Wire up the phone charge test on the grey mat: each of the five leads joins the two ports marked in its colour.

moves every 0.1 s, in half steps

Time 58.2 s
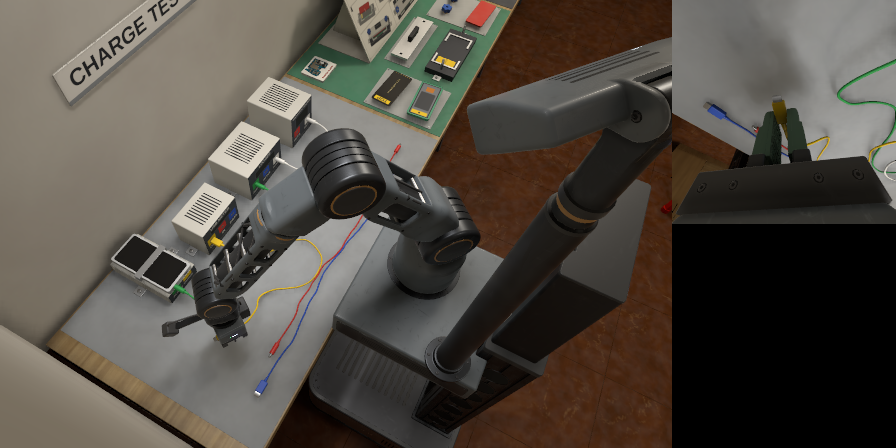C558 R457751334500600499455501589011e509636351

R498494575502558499500
R492498576502558499500
R480502572500558500500
R465504566500558500500
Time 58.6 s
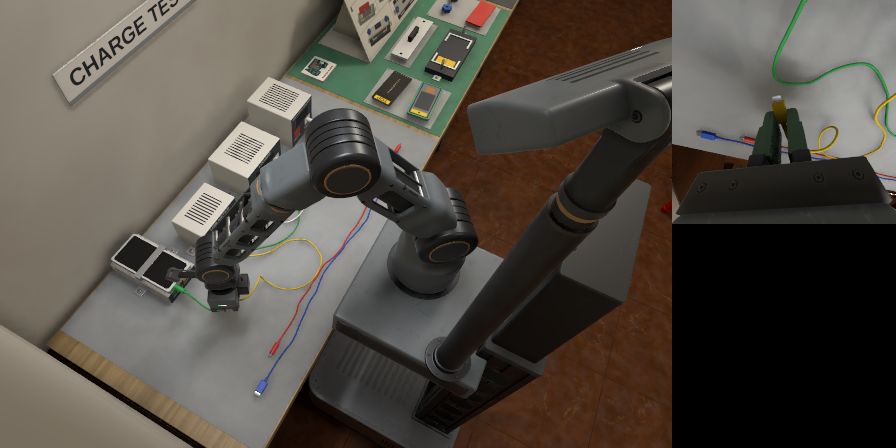C558 R454750351500600499498501600011e508635359

R450506555500558500500
R441510543500558500500
R438518534500554500500
R441524531501546502500
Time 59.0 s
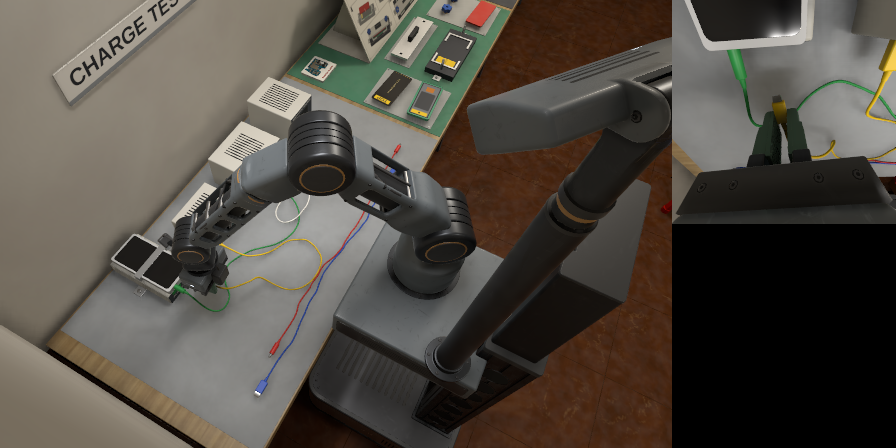C558 R441754360500600499540500592011e501641364

R455524523501528502500
R471520515
R488510507
R496502501
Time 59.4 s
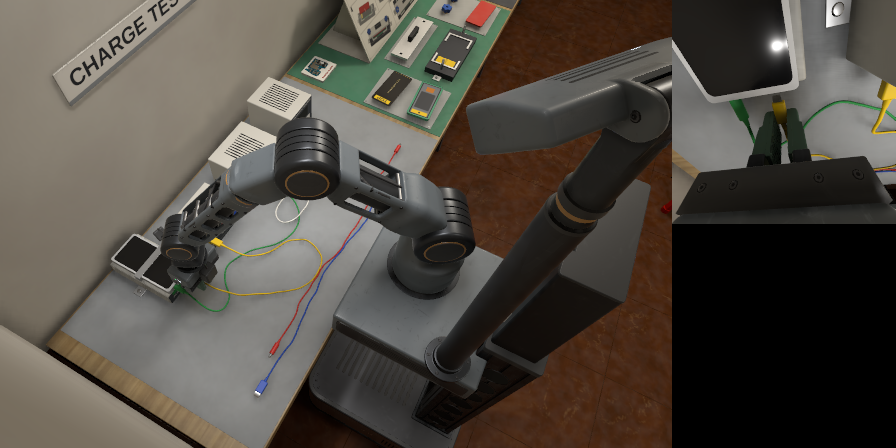C558 R436757363499600500547501588011e496647365

hold
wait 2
R498500501
R496502501
R493502503
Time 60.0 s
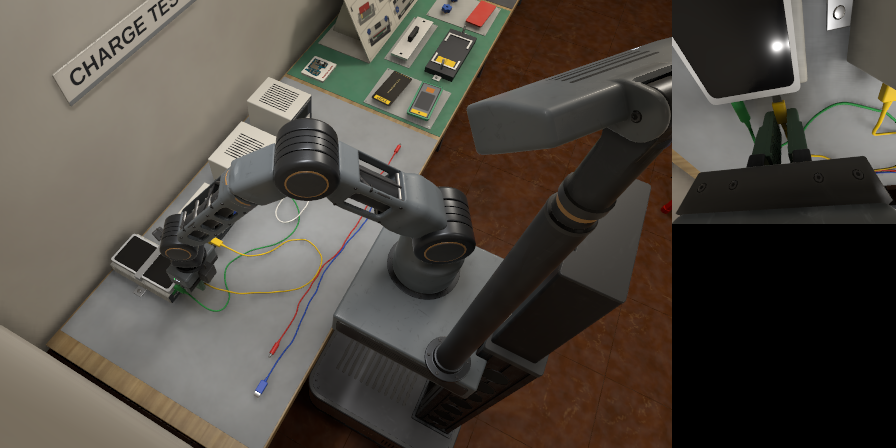C558 R435757363499600500547501588011e496647365

R491500504
R491500505
R489500506
R488500507
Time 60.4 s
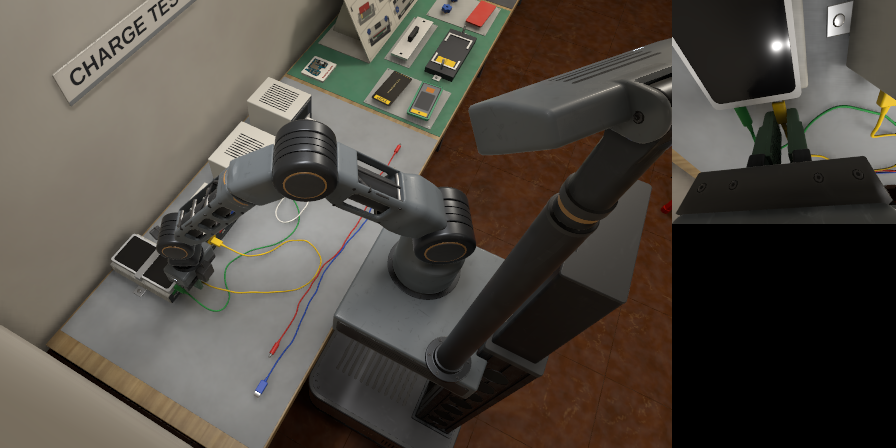C558 R434757364500600500547500588011e495648366

R486500507
R484500508
R484500508
R486500507501500502500
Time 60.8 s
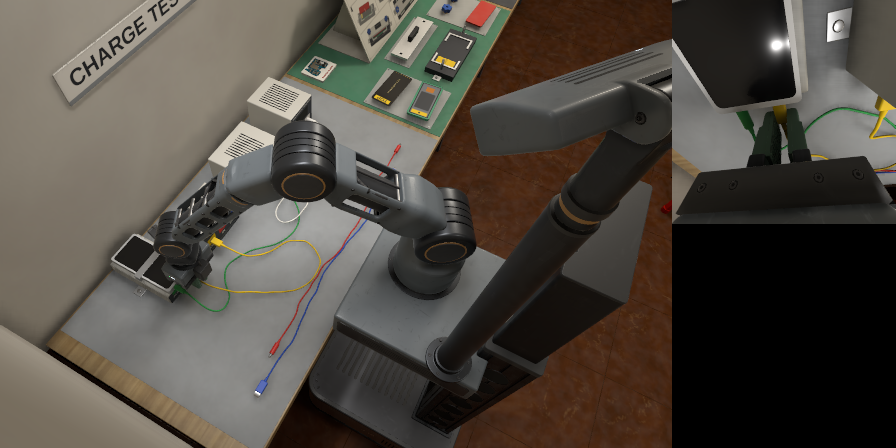C558 R433757364501600499547500588011e494649366

hold
R489502506
R494502502
R498500501
R502500499
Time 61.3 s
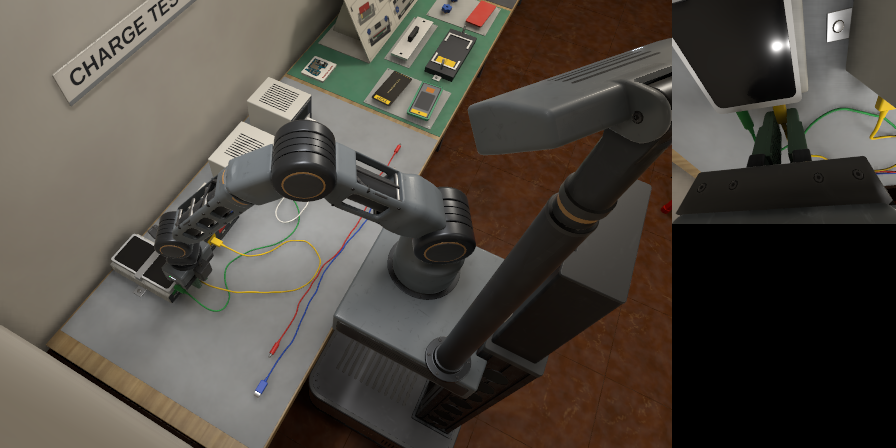C558 R433757364500600500547500588011e495649366

R502500499
R502500499
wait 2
R502500499500500500513
hold
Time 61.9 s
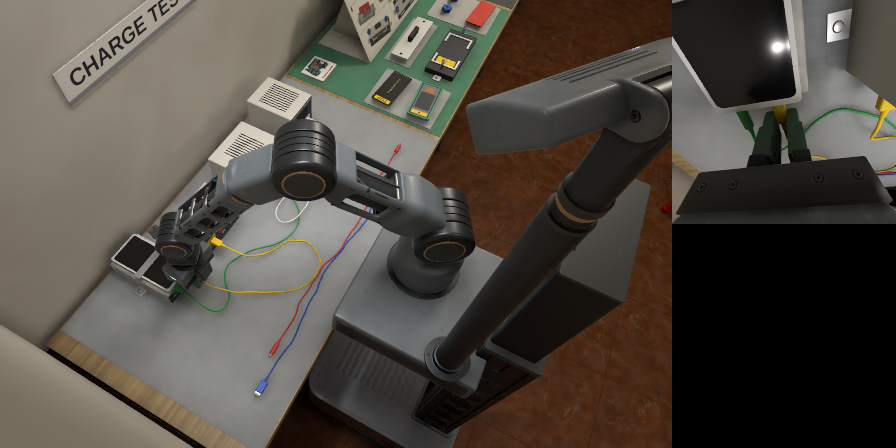C558 R433757364499600500547500588011e495649366

hold
R502500499
hold
hold
R506490498
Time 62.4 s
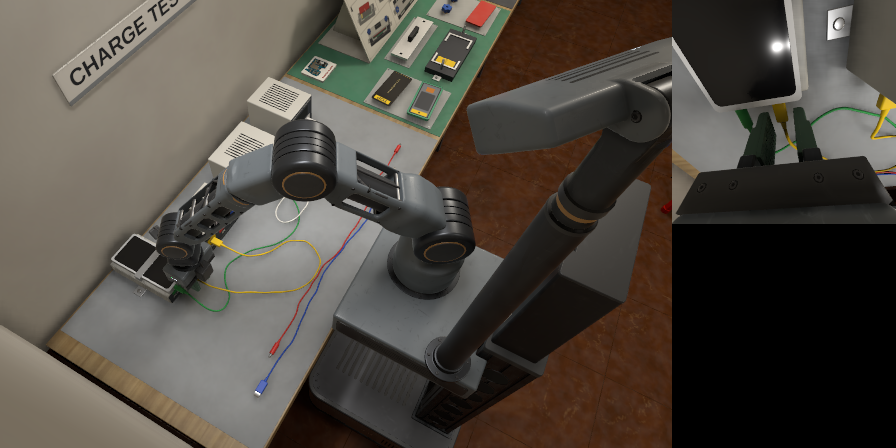C558 R433757364500600500547500588024e495648366

R517472489
R533462479500492500516
R547466472500472500500
R555476464500456500500
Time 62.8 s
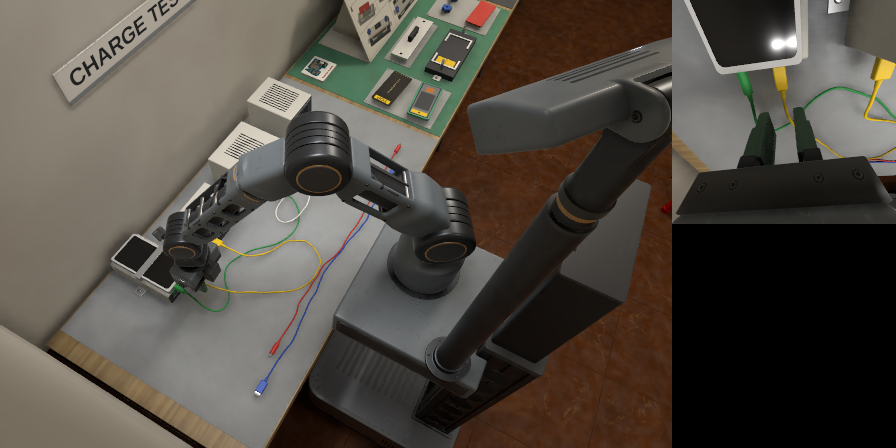C558 R439751361499600500542501591024e501641364

R556486462501446497500
R557494464501442497500
R555500464500440500500
R555502464500440500500
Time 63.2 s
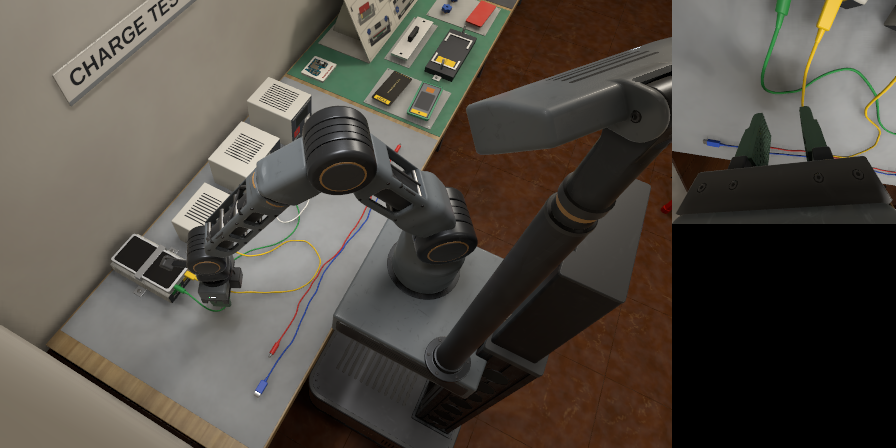C558 R452749351500600500495500600040e508635360

R555504464500442500500
R554506463500442500500
R555508464500442500500
R555512464499442498500
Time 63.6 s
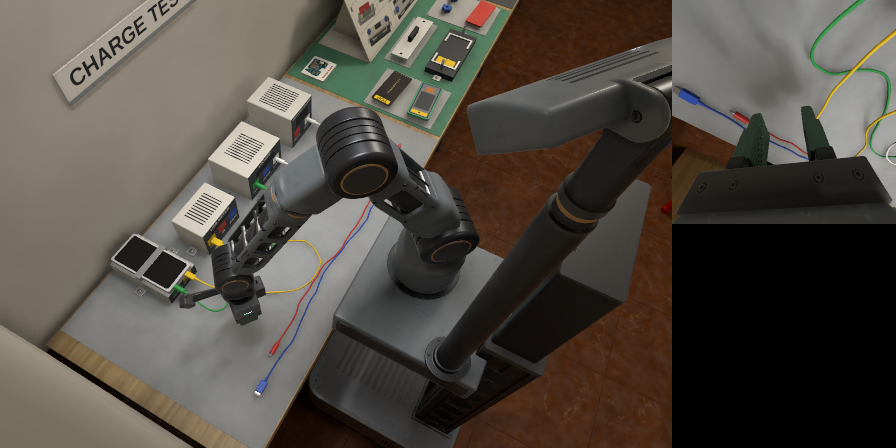C558 R465750343499600500452500588040e514631356

R553518465499442498500
R551522466500442500500
R549526467500442500500
R543528471500452500500
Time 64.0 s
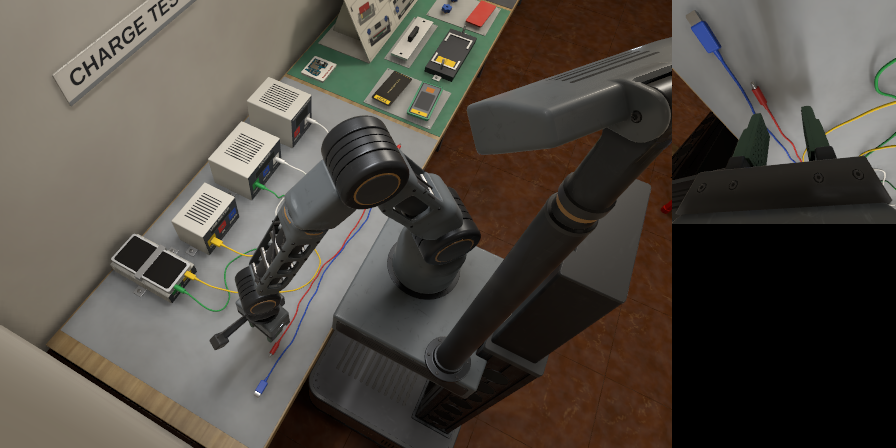C558 R475754336500600500422500562040e516631351

R533526479500474500500
R521520488500490500500
hold
hold
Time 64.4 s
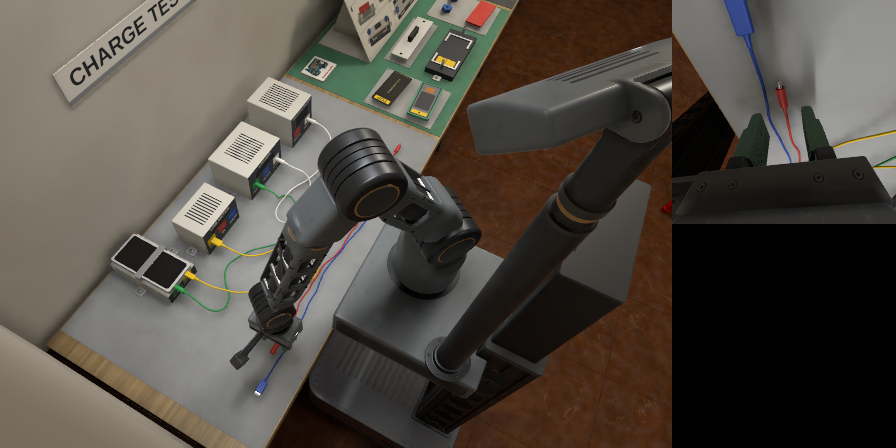C558 R481759332500600500412500547040e515632348

hold
hold
R500508500500500500480
R500516500
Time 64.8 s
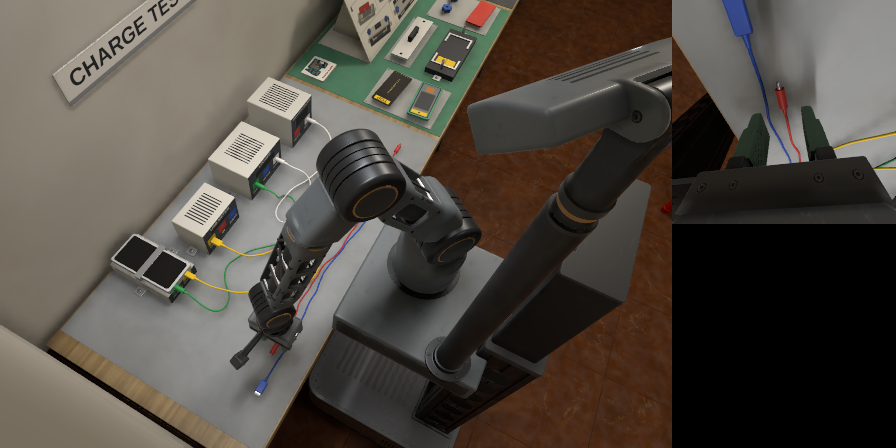C558 R481760332500600500412500547040e514633348

R497520499
R498520501
R498520501
R500520500
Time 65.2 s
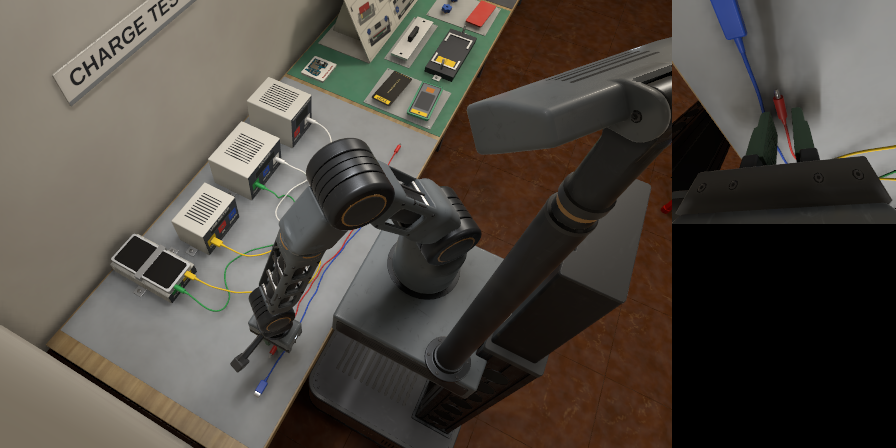C558 R481765332500600500412500547020e511636346

R500518500
R500516500
R500510500
R500508500500500500480
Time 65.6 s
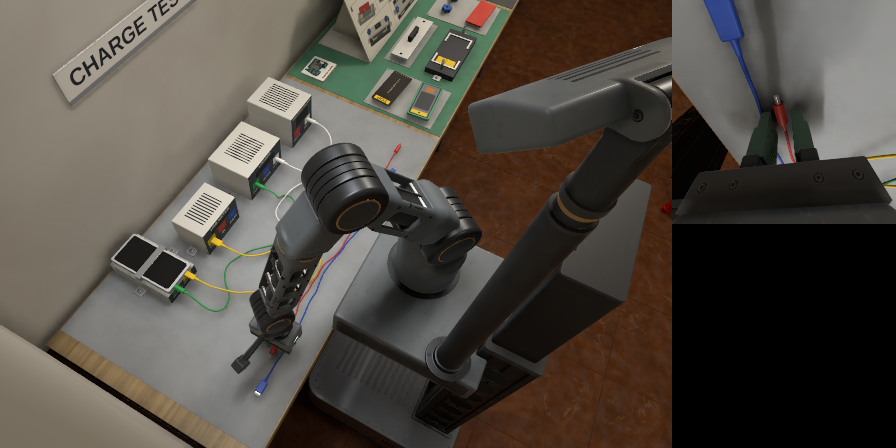C558 R481767332500600500412500547020e509638345

hold
hold
hold
hold
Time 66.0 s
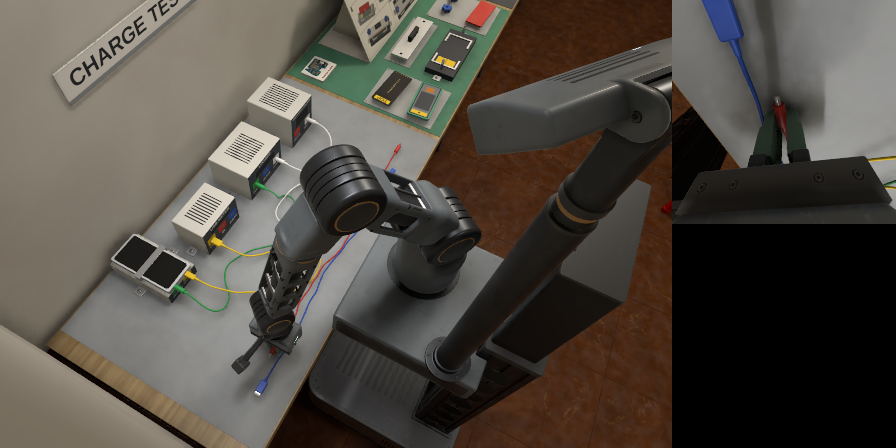C558 R481767332500600500412500547009e509638345

hold
hold
hold
R497484514
R496464529500504500500
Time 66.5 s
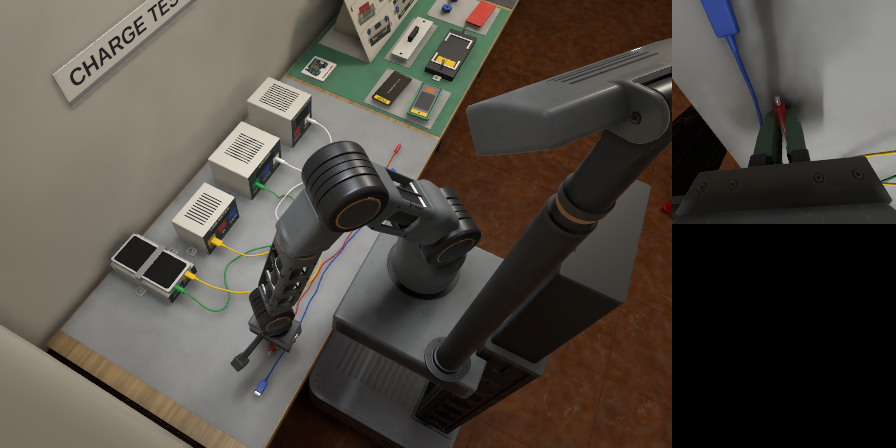C558 R480766333500600500412500547009e510637346

R496450546500522500500
R494446558500538500500
R491452567500548500500
R491462574500552500500
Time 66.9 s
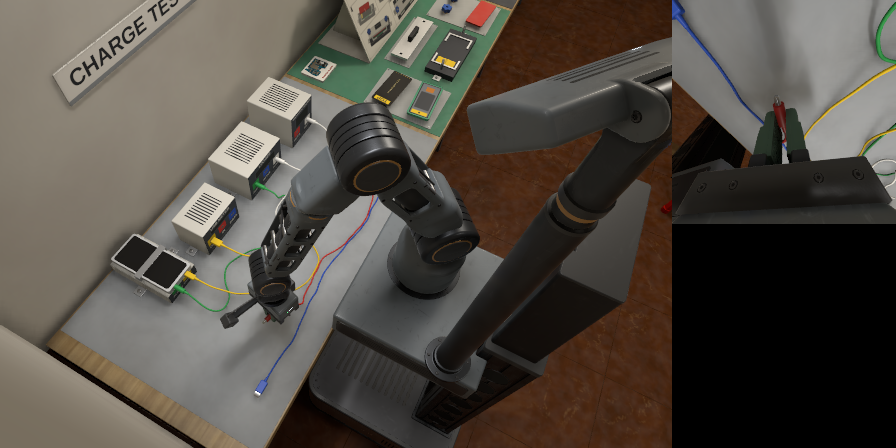C558 R479754348499600499430500572009e517629356

R490474576500554500500
R489484579502554499500
R490492581501554497500
R488496581500554500500
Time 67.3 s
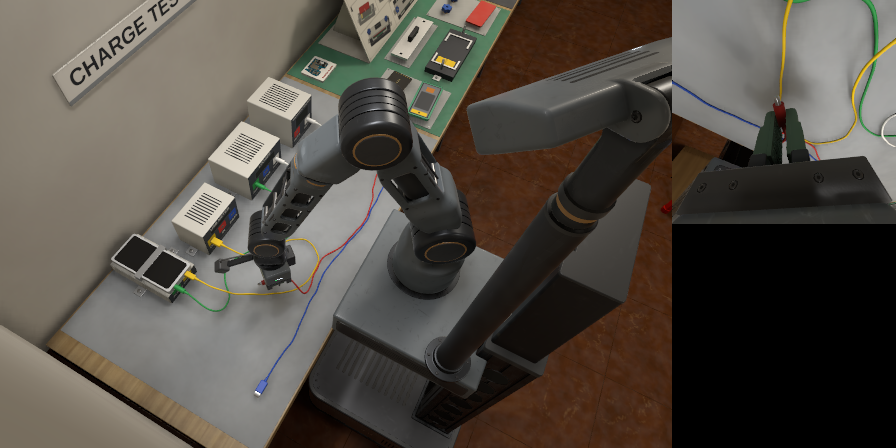C558 R477751365500600499465501594009e519627365

R482500582500554500500
R476502579502554499500
R465502573502556499500
R456504566500554500500
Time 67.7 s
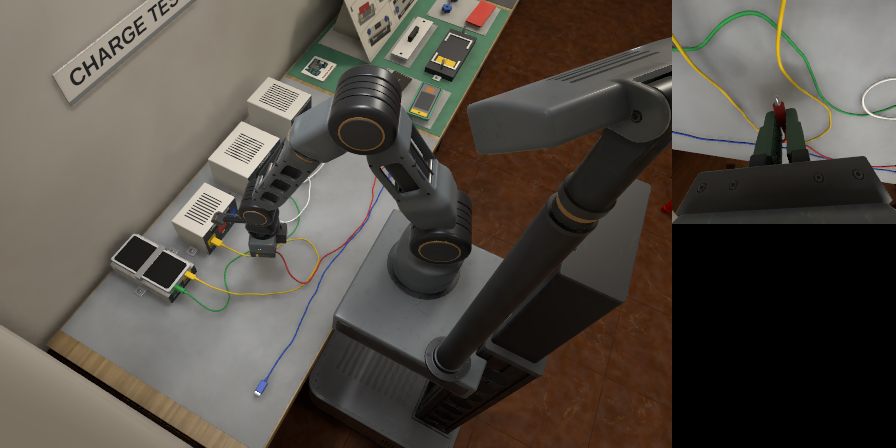C558 R471751382500600499507501600009e516629374

R444506555500552500500
R436510545503552501500
R436518535503546501500
R444524527500534500500
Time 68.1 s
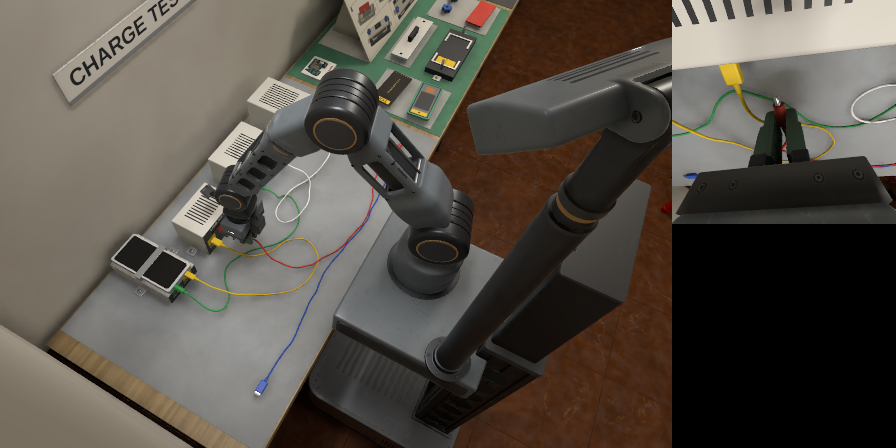C558 R458754392500600500543500590009e509635379

R459524522500518500500
R475518514
R489510504
R496502501
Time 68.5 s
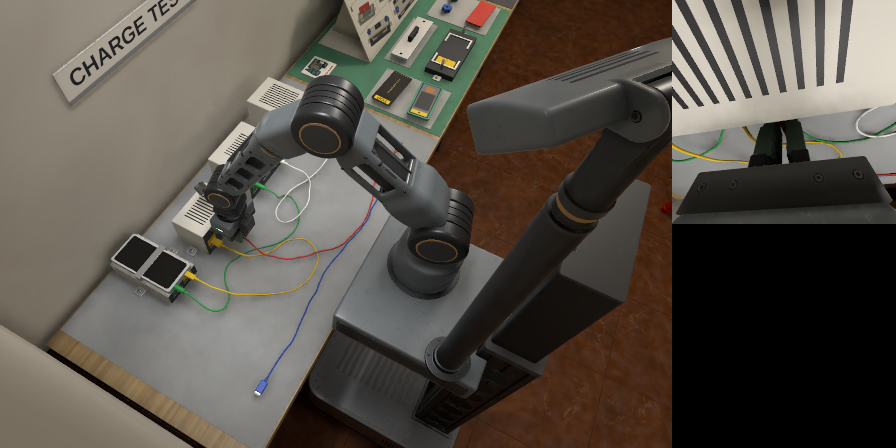C558 R453758394500600500547500588009e503641381

hold
hold
R500500500
R496500501
R494500502
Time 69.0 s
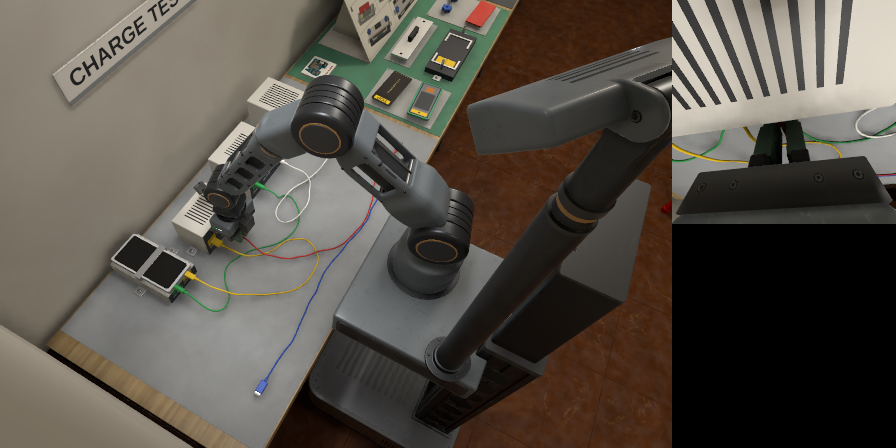C558 R452757394500600500547500588009e503641381

R493500503500502500500
R491500505
R491500505
R491500505
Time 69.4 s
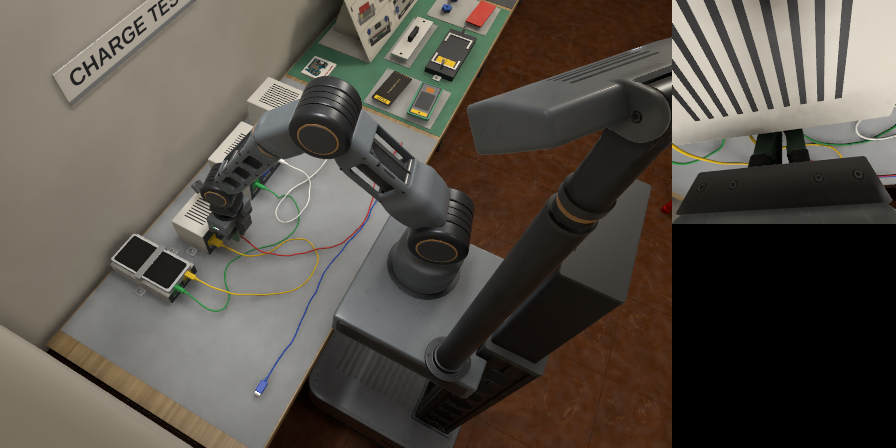C558 R451758395500600500547500588009e502642382

R489500506
R489500506
R488500507
R484500508
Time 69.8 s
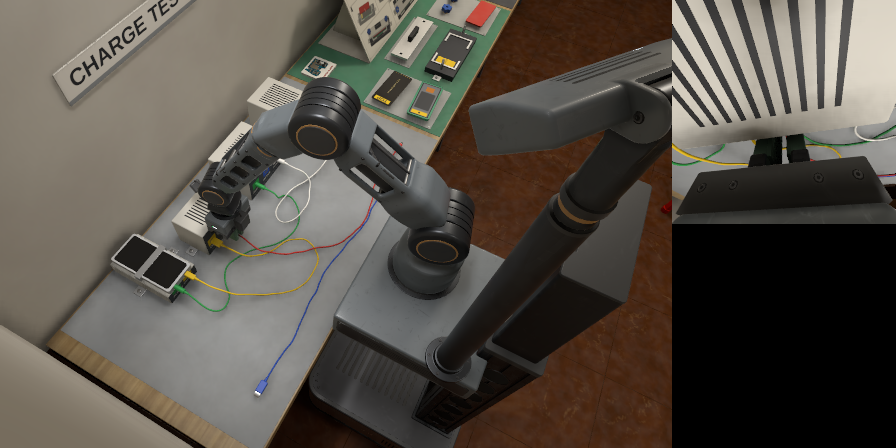C558 R450757395501600500547500588009e502642382

R484500508
R486500507
R484500508
R486500507
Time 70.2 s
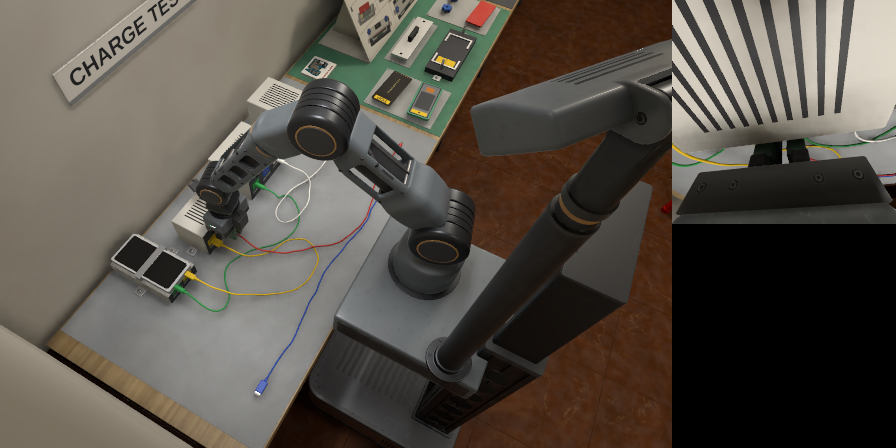C558 R449757396502600500547500588009e501643382

R489500506
R493500505
R498500501
R502500499
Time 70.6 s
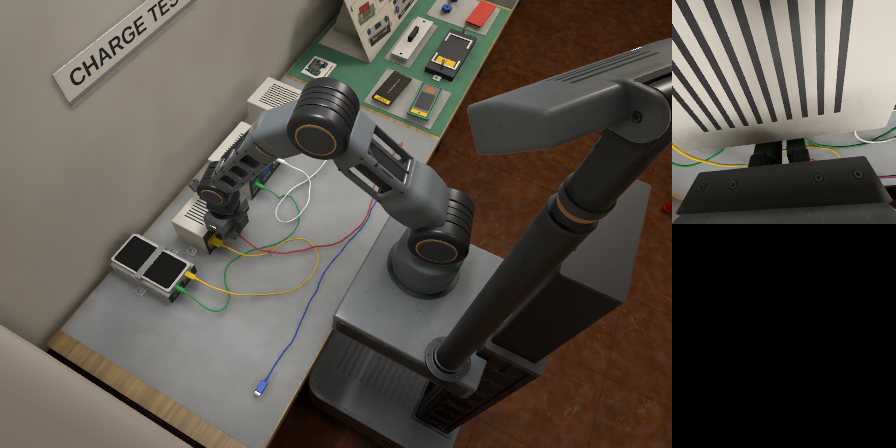C558 R449758396500600500548500588009e502643382

hold
hold
R503500501500500500514
hold
hold
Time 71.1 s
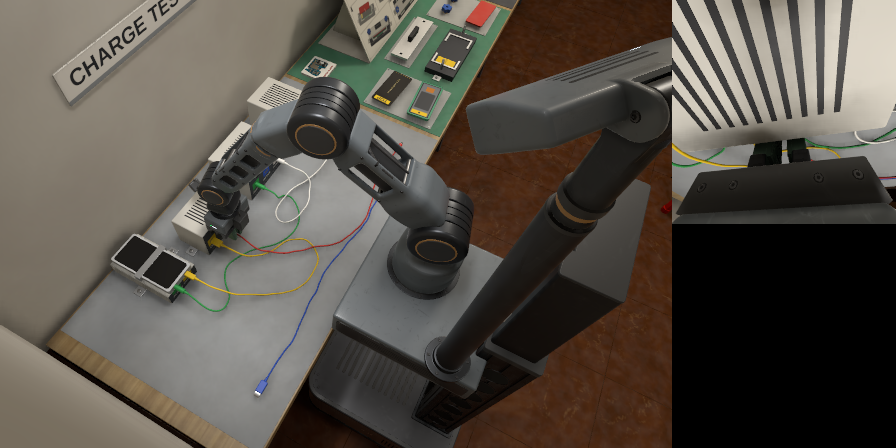C558 R449758396500600500547500588014e502642382

hold
hold
hold
R506490498
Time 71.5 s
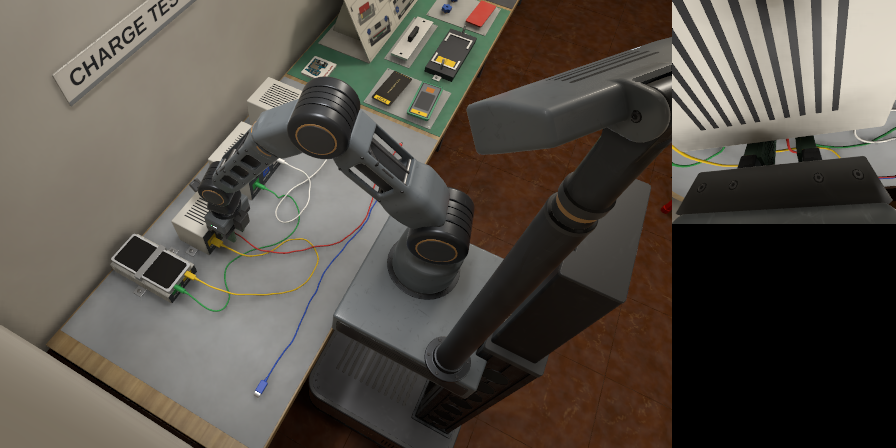C558 R450757396500600500548500588023e502642382

R519472493
R538452494500500500517
R560438501
R578436515500506500500
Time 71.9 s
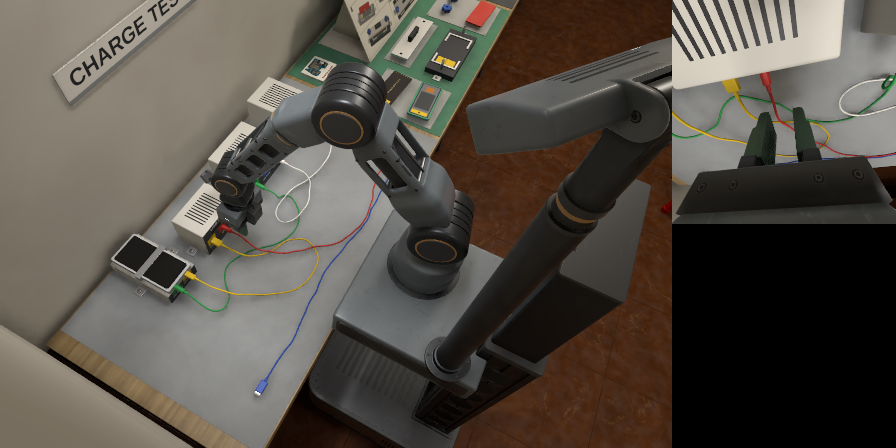C558 R458748395500600500548500588023e511633380

R588448535500516500500
R592466553500528500500
R590484564499540498500
R589494571499546498500
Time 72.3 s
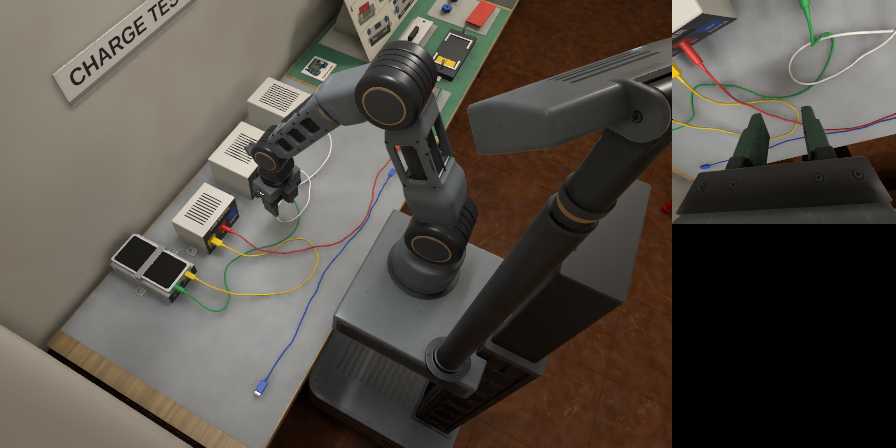C558 R480739407500600500568500574040e527625382

R586500577500548500500
R587504578500548500500
R588504580499548498500
R585502579501546497500
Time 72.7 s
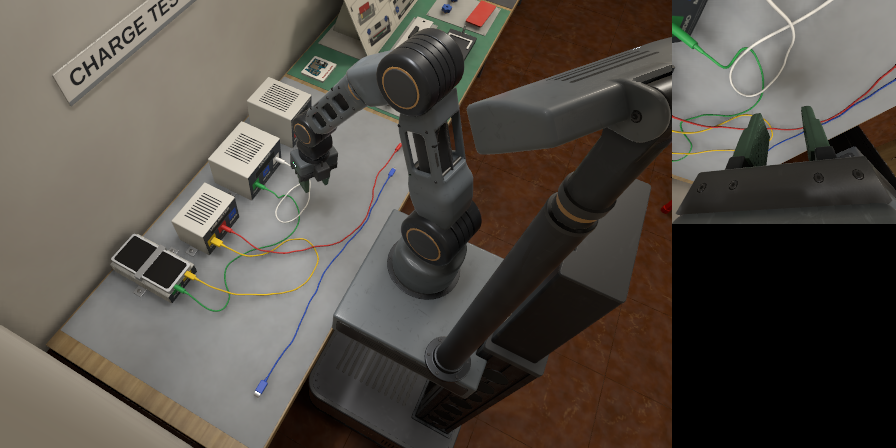C558 R499740424499600499589501545040e536623387

R587502578501548497500
R588504580502548499500
R588504580502548499500
R585502579501548497500
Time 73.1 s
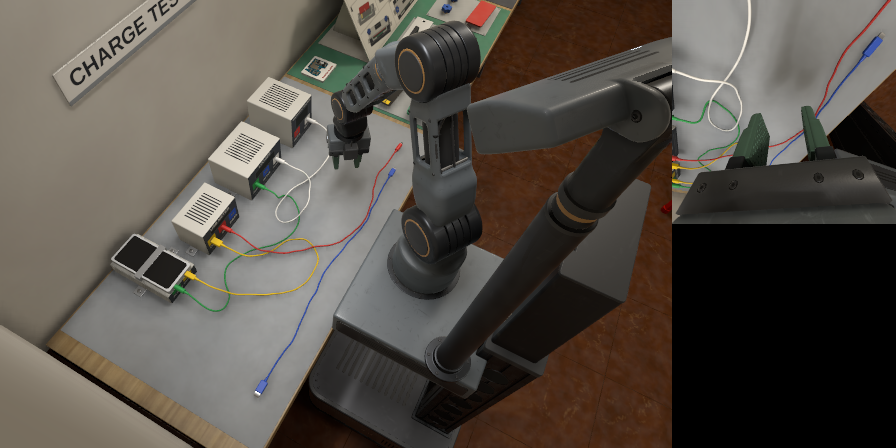C558 R516740438499600500599501515040e543623394

R585502579499548498500
R588508580500548500500
R587516578502548499500
R583528574501546497500
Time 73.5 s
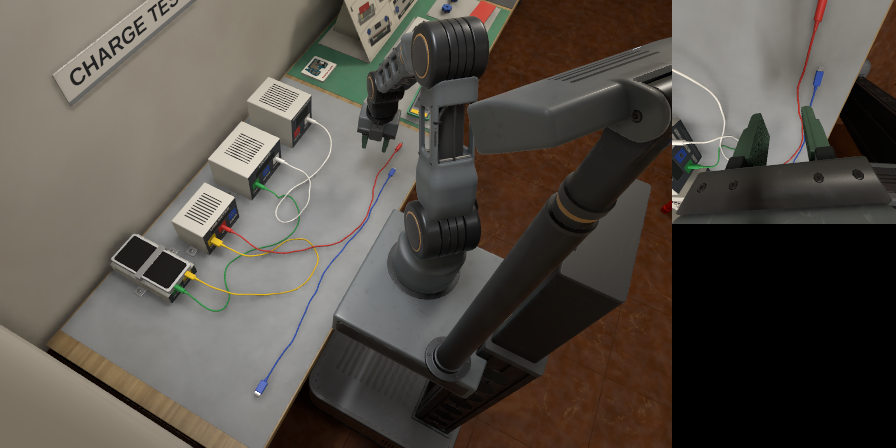C558 R537743456499600500597501474040e549626403

R578544571501546497500
R568554562502542499500
R552558549500532500500
R536554533500520500500
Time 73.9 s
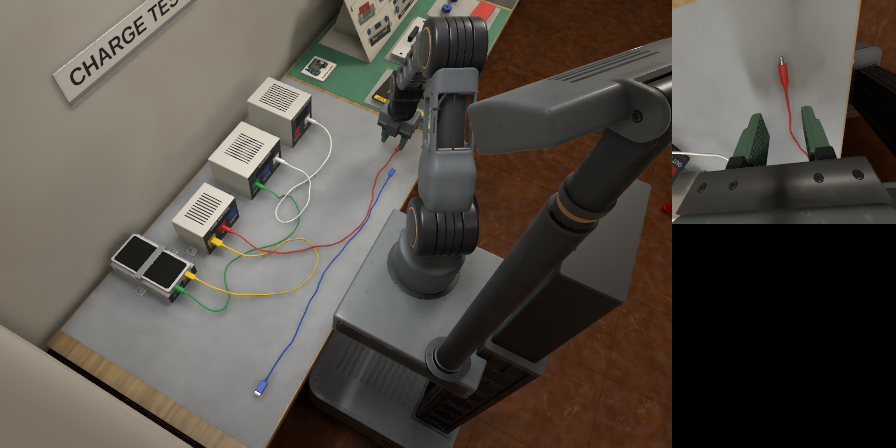C558 R551754468499600499586500449040e554635417

R523542521
R513526512501504497500
hold
hold
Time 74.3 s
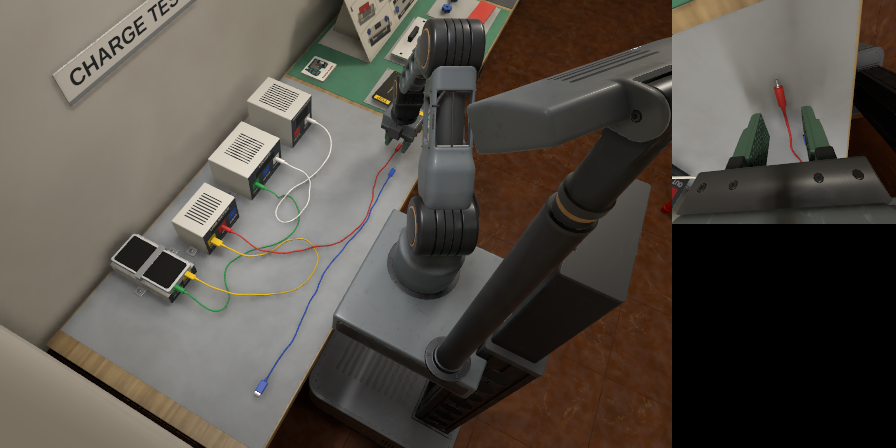C558 R553759470500600500585500447040e555639422

hold
hold
R500522500500500500481
R500540500
R498542501
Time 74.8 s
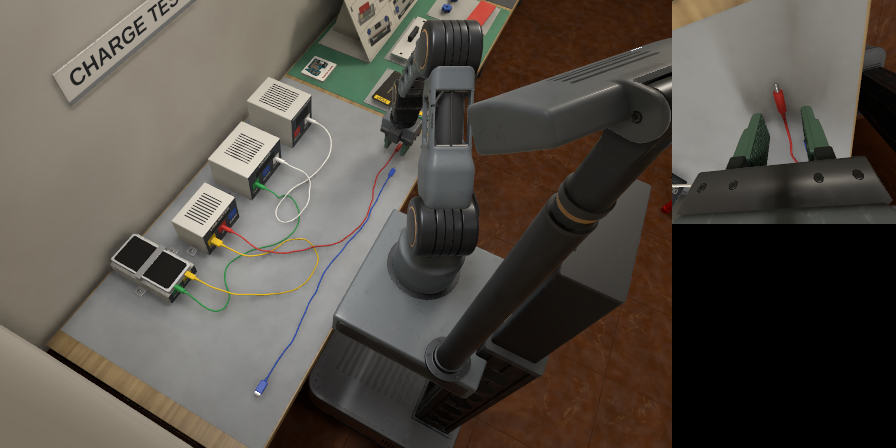C558 R553763470500600499585500447035e555642425

R498532501
R500518500
hold
hold
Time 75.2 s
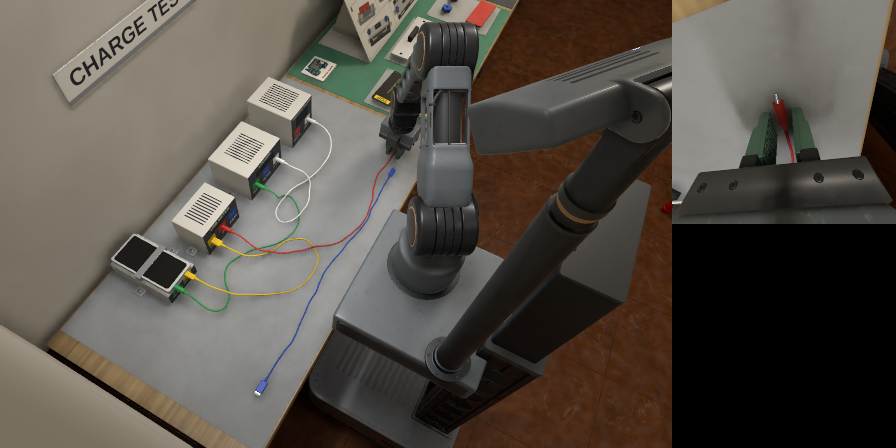C558 R553767470500600500585500447021e555644427

R500502500500500500479
hold
hold
hold
hold
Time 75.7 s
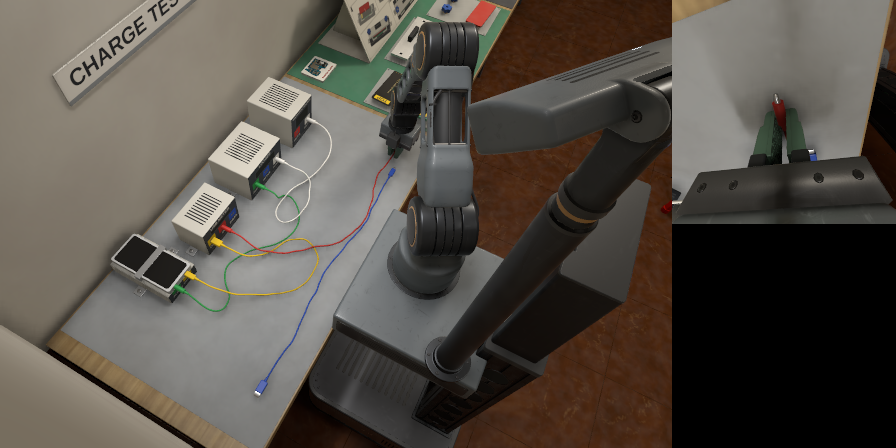C558 R553767470500600500585500447009e555644427

hold
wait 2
R485482495500498500500
R471462490499494498500
R461452482496476491500
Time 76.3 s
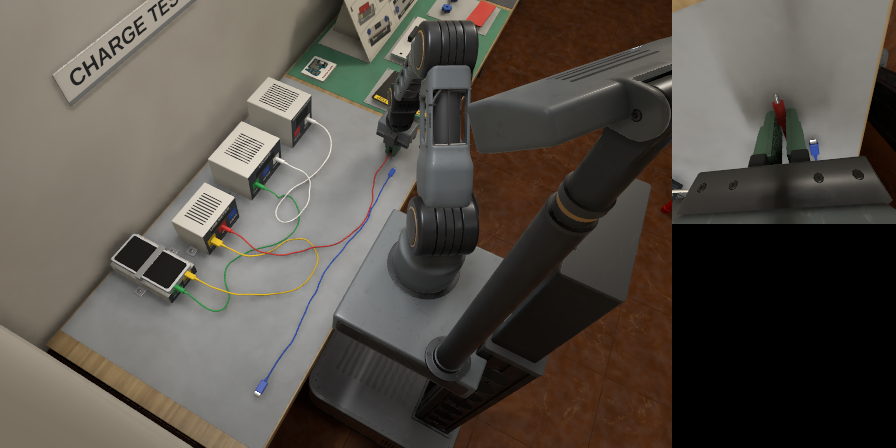C558 R550763469501600500586499448009e553642424

R456452480492458484500
R452458480492450478500
R449466478493448475500
R445476480495446476500
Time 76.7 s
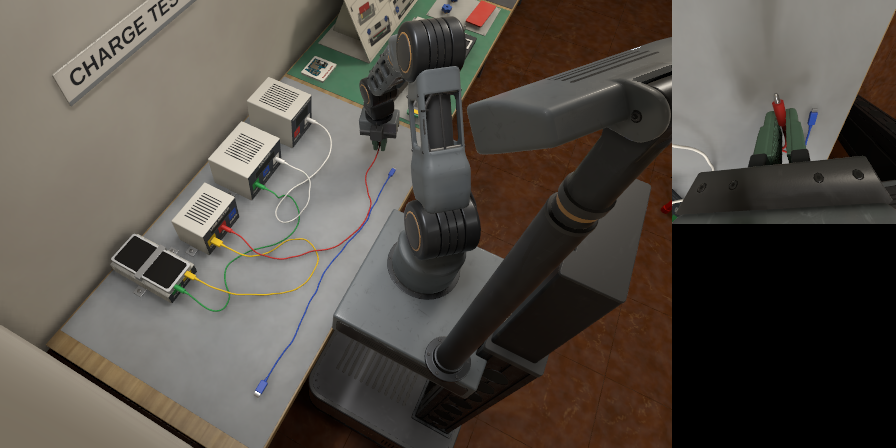C558 R539754465517599497597483482009e544637418

R444484481500446477500
R442492481502446476500
R440496482504446475500
R438498489506448476500
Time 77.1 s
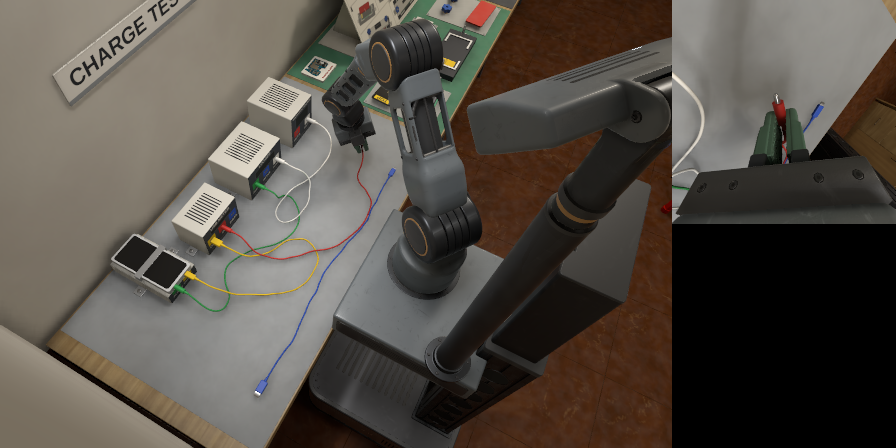C558 R526752461534594509591465523009e533636413

R435500497509448478500
R434500506511446479500
R435500516515446482500
R437504526515446484500
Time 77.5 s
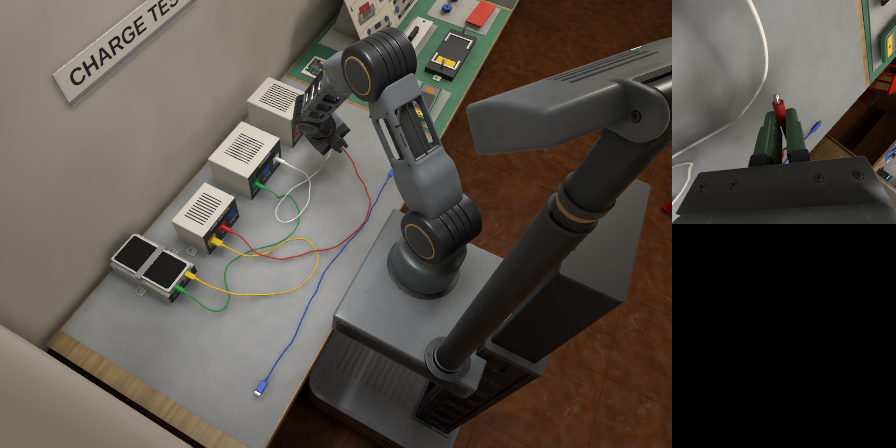C558 R512752462541585532568448552009e523639409

R438506534517446483500
R439514536518450485500
R444520532515458490500
R456522525511474496500
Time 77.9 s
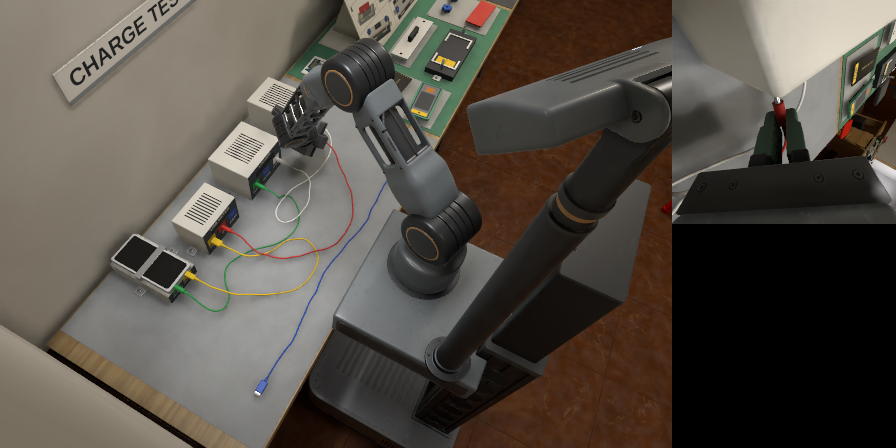C558 R499755470534576556538435565009e515645410

R472520517
R488512507
R496504501500500500500
hold
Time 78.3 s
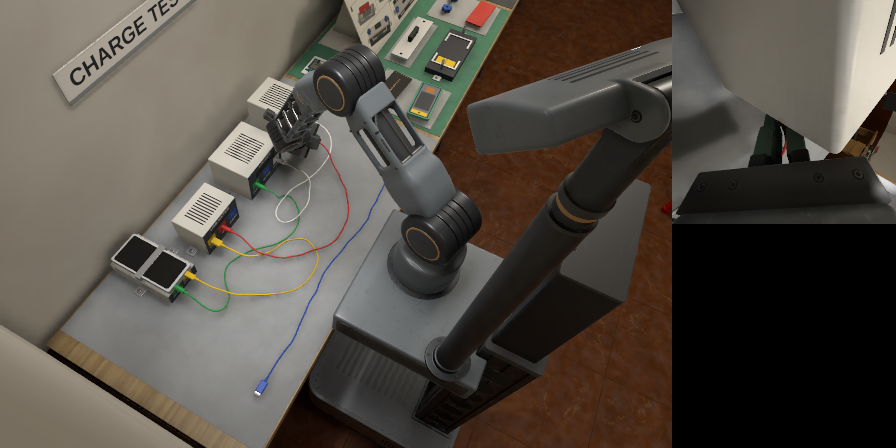C558 R495757472531574559535433565009e512649411

hold
R498500501
R496498501
R493498503500498500500
R491500505
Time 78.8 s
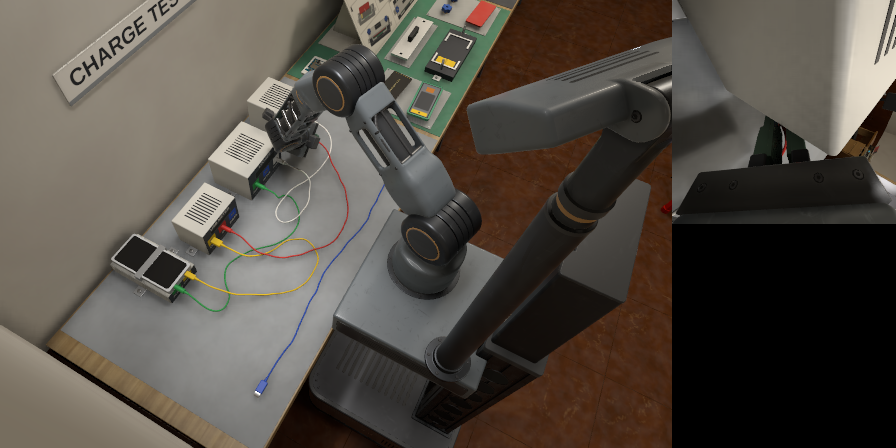C558 R494757472531574559535433565009e512649411

R491500505
R493500503
R491498505
R488500507
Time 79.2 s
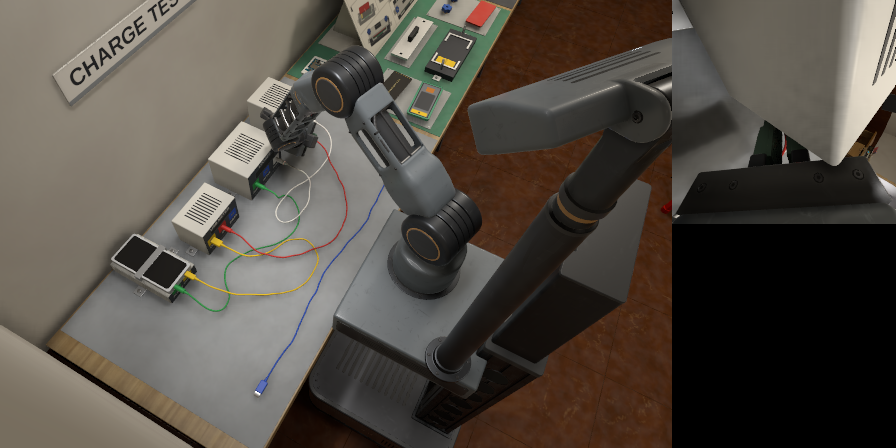C558 R493757473531574559535433566009e511650411

R486500507
R484500508
R483500511
R479500512
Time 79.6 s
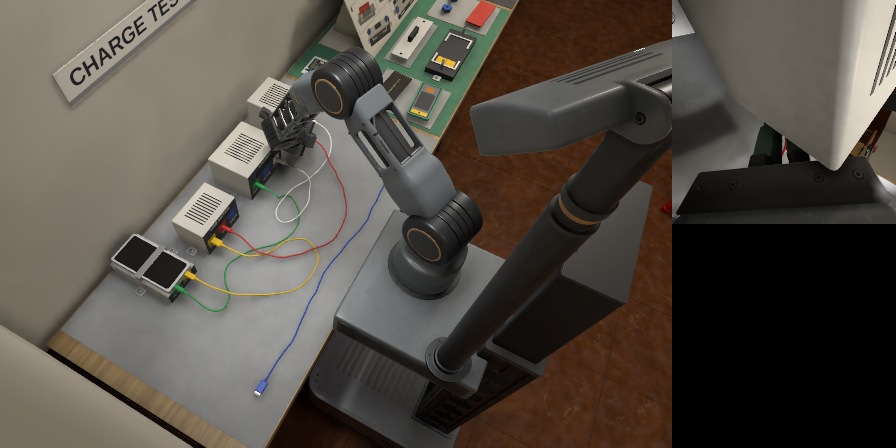C558 R492757473532574559535433566009e511651411

R479500512
R483500511501498502500
R488500509
R491500505
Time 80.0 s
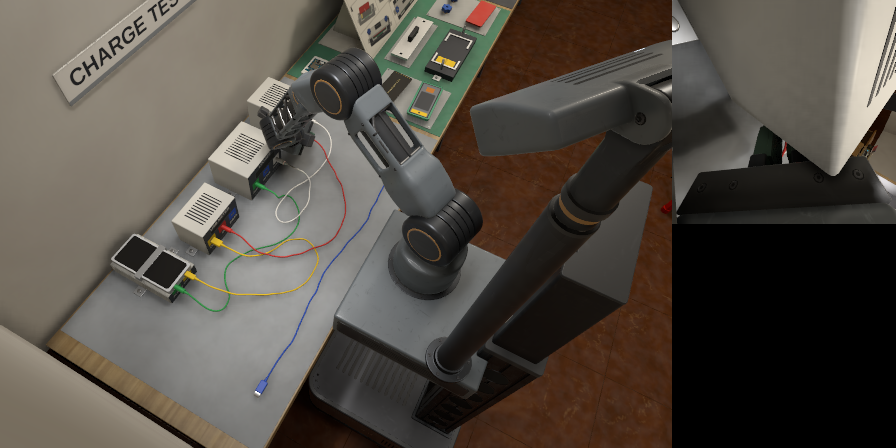C558 R491757474532574559535433566009e511651411

R497500503
R501500502
R502500499
hold
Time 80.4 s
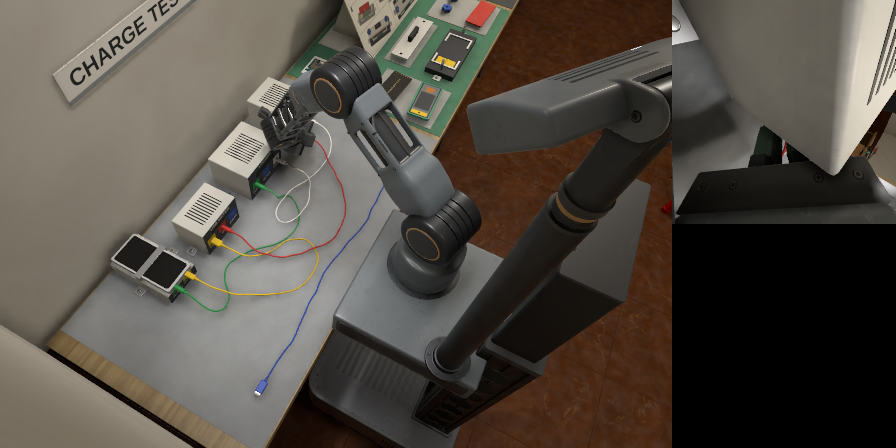C558 R491757474531574559535433566009e511650411

hold
R502498499500500500514
hold
hold
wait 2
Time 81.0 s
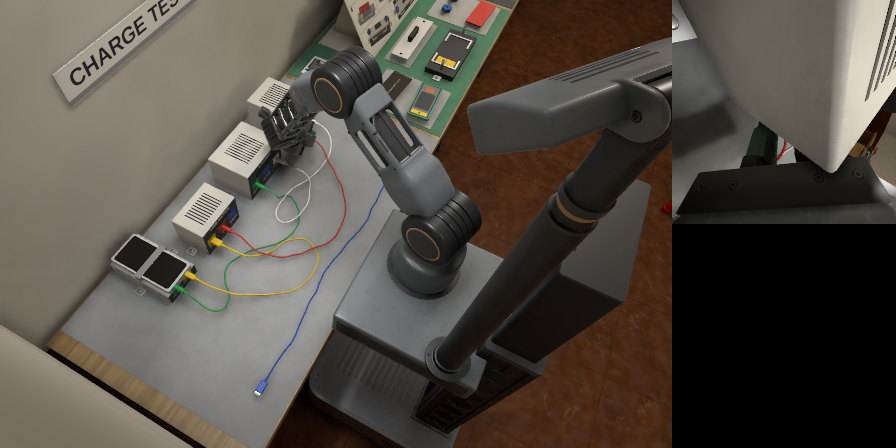C558 R491757474531574559535433566023e511650411

R500500500
R504494492
R512480476
R525472465496508501517
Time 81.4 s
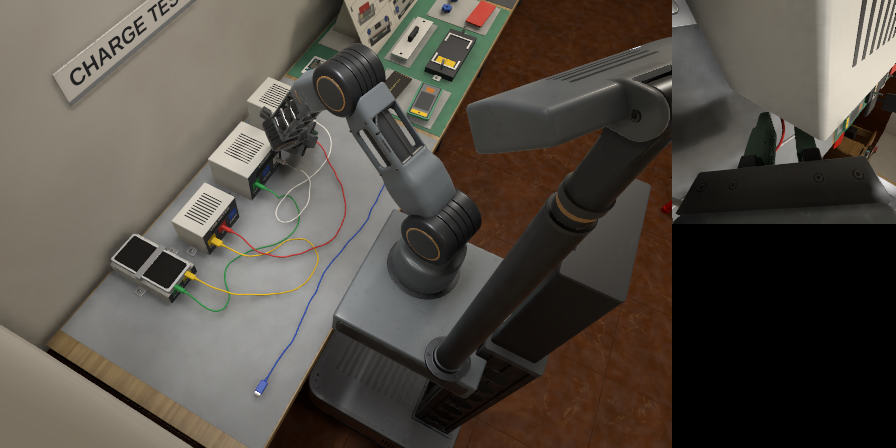C558 R493754470531575559535433566023e512648410

R545474462489522506500
R559482463485536510500
R563488468483548513500
R562494472482552515500
